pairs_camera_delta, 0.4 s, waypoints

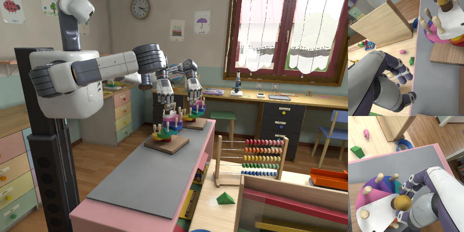R -34 -46 1087, -6 88 47, 30 46 -84, 26, tips 13 25 124, 24 66 126, 6 65 125, -10 43 56, -22 41 51. L 100 -78 1250, -1 95 32, -21 -31 93, 22, tips 15 -28 124, 23 -65 125, 6 -65 126, -10 -40 66, -22 -39 60. Base. Camera 1322, 1 -95 -32

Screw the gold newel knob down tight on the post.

R: position x=+2 y=+0 z=+1 rotation rx=+0.5 ry=-7.7 rz=-2.3 grip=+12 thumb thumb_x=+1 thumb_y=-4 thumb_z=+0 index index_x=+0 index_y=+7 index_z=+0 middle middle_x=+0 middle_y=+6 middle_z=+0 ring ring_x=+0 ring_y=-2 ring_z=+6 little little_x=+0 little_y=-1 little_z=+3 | L: position x=+1 y=+0 z=+1 thumb thumb_x=+0 thumb_y=+0 thumb_z=+0 index index_x=+0 index_y=+0 index_z=+0 ring ring_x=+0 ring_y=+0 ring_z=-1 little little_x=+0 little_y=+0 little_z=+0 | base forward=+0 left=+0 turn_left=+0.0
